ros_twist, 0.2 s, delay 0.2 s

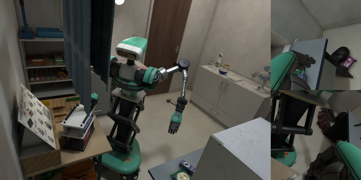R 385 -112 246, 1 1 -100, -76 65 -1, 0, tips 16 58 118, 23 46 123, 5 37 116, -10 43 56, -22 42 51. L 168 482 151, -4 0 -100, -100 -1 4, 96, tips 15 12 123, 21 -106 124, 4 -106 125, -13 -107 122, -28 -104 102. Base. Camera 1298 556 1014, -83 -31 -47, -41 90 13

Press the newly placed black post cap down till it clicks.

right_twist: {linear: {x: 0.000, y: 0.000, z: 0.000}, angular: {x: 0.00, y: 0.00, z: 0.00}}
right_gripper: {position: 0.000}
right_thumb: {thumb_x: -0.011, thumb_y: -0.077, thumb_z: 0.036}
right_index: {index_x: 0.014, index_y: 0.037, index_z: 0.020}
right_middle: {middle_x: 0.003, middle_y: 0.037, middle_z: 0.016}
right_ring: {ring_x: 0.000, ring_y: 0.003, ring_z: -0.005}
right_little: {little_x: -0.001, little_y: 0.003, little_z: -0.006}
left_twist: {linear: {x: 0.000, y: 0.000, z: 0.000}, angular: {x: 0.00, y: 0.00, z: 0.00}}
left_gripper: {position: 0.096}
left_thumb: {thumb_x: 0.000, thumb_y: 0.000, thumb_z: 0.000}
left_index: {index_x: 0.000, index_y: 0.000, index_z: 0.000}
left_middle: {middle_x: 0.000, middle_y: 0.000, middle_z: 0.000}
left_ring: {ring_x: 0.000, ring_y: 0.000, ring_z: 0.000}
left_little: {little_x: 0.000, little_y: 0.000, little_z: 0.000}
cmd_vel: {linear: {x: 0.000, y: 0.000}, angular: {z: 0.00}}
